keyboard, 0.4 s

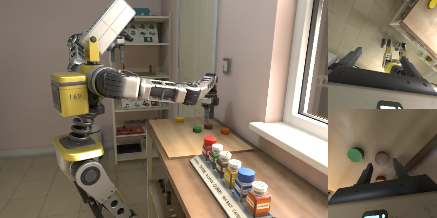R 239 384 1269, 0 100 0, 51 0 86, 56. L -266 92 1455, 0 100 0, 58 0 -82, 110. Base. Camera 452, 0 25 97, 100 0 0

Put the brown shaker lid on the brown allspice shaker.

R> a2 f30
